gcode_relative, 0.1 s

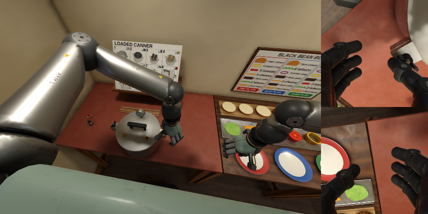R 355 -297 1008, 1 1 -100, 6 100 1, 45, tips 0 -30 145, 23 32 147, 0 32 147, -23 33 147. L 398 2 983, -3 -4 -100, 64 77 -5, 37, tips 0 29 145, 23 -26 147, 0 -26 146, -23 -26 147. Base. Camera 130 8 1589, 59 10 -80, 16 -99 0

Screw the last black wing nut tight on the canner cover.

T1 G91 G1 X0.0 Y0.0 Z0.0 A0.0 B0.0 C0.0 S45.3
T2 G91 G1 X-2.3 Y6.7 Z0.5 A0.0 B0.0 C0.0 S33.2
